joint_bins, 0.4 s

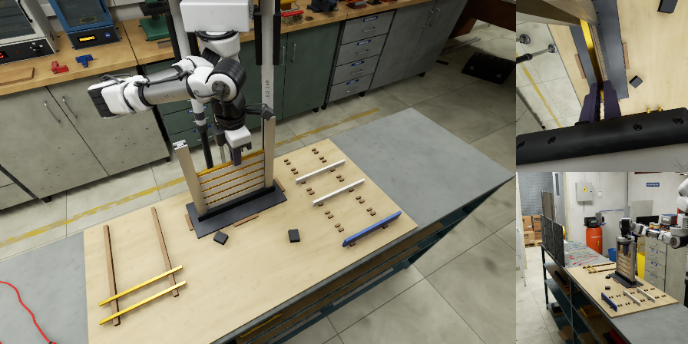R joints 47 93 -68 124 105 -107 -41, 606 86 211, 0 0 -100, 87 50 0, 7. Torso joints 671. Base. Camera 1069 180 695, -66 -5 -75, -6 100 -2

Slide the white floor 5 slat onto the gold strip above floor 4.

128 129 130 127 130 127 128 46 128 128 128 128
